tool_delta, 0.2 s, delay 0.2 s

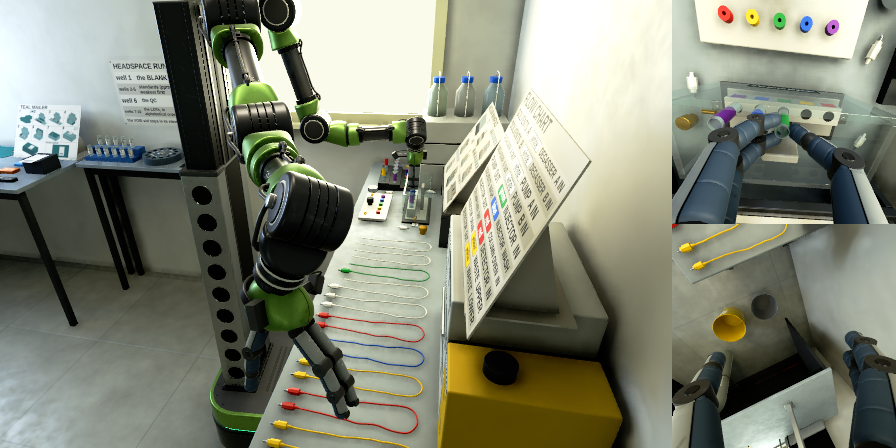R -66 434 381, 13 95 -29, 86 -26 -45, 126, tips 0 -75 146, 12 74 147, -12 74 147. L 273 646 1522, 0 100 0, 22 0 98, 6, tips 0 13 145, 12 -11 147, -12 -9 147. Base. Camera 757, -2 47 88, 100 3 0

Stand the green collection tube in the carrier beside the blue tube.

R500500500 L498498496500500500494t500495498i500504498m500504499 B500500500
